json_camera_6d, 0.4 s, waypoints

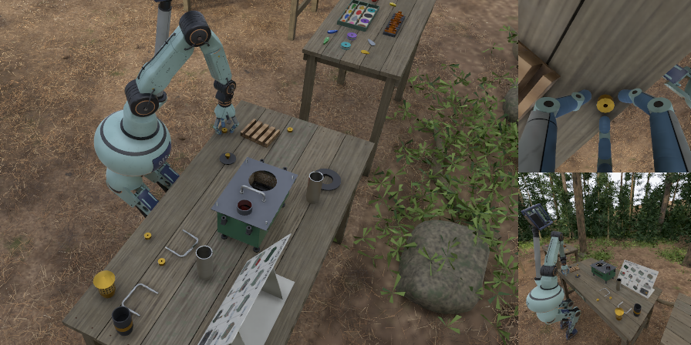R -161 -205 2365, -5 69 72, -97 -22 14, 46, tips 0 -31 147, 27 16 147, -26 15 146. Base. Camera 1575, 5 -70 -71
{"arm": {"position": [-0.161, -0.205, 2.365], "rotation": [-0.255, 0.687, -0.681, -0.966, -0.217, 0.143], "gripper": 0.046, "thumb": [0.000, -0.031, 0.147], "index": [0.027, 0.016, 0.147], "middle": [-0.026, 0.015, 0.146]}, "base": [0.000, 0.000, 0.000]}

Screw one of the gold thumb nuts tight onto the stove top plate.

{"arm": {"position": [-0.161, -0.202, 2.368], "rotation": [-0.267, 0.684, -0.679, -0.963, -0.220, 0.156], "gripper": 0.046, "thumb": [0.000, -0.032, 0.147], "index": [0.026, 0.015, 0.147], "middle": [-0.026, 0.015, 0.146]}, "base": [-0.001, 0.000, 0.000]}
